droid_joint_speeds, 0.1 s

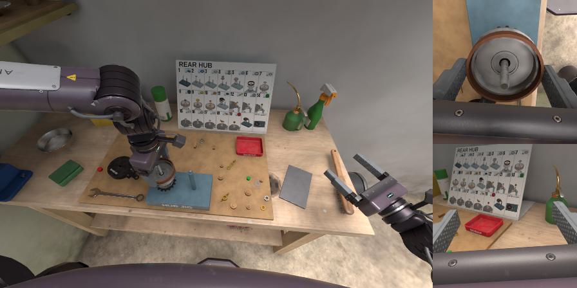R joints 37 106 -100 124 54 23 -109, 414 -334 214, 86 51 0, 51 -86 0, 110. L joints 128 47 -128 126 -69 15 -114, 390 199 171, 0 1 -100, -99 13 0, 87. Torso joints 803. Base. Camera 130 4 629, 63 5 -78, 8 -100 0

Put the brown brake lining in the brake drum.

[0.00, 0.00, 0.00, 0.00, 0.00, 0.00, 0.00, 0.00, -0.10, -0.02, -0.04, -0.01, 0.07, -0.11, 0.00, 0.23, 0.000, 0.000, 0.000, 0.00]
